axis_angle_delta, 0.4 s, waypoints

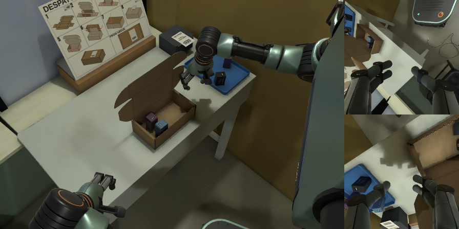R 423 -431 114, 15 -14 -98, 74 68 1, 47, tips 0 -33 145, 12 31 147, -12 31 146. L 475 124 230, 8 -48 -87, -13 86 -49, 40, tips 0 29 145, 12 -28 146, -12 -28 146. Base. Camera 238 318 926, 20 -57 -80, -93 -37 3

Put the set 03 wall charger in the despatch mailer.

right position: -4.6 -16.2 -0.1; rotation: 0.04 0.03 -1.00 20.5; gripper: 4.7; thumb: 0.0 0.0 0.0; index: 0.0 0.0 0.0; middle: 0.0 0.0 0.0
left position: 0.0 0.0 0.0; gripper: 3.9; thumb: 0.0 0.0 0.0; index: 0.0 0.1 0.0; middle: 0.0 0.1 0.0
base: 0.0 0.0 0.0
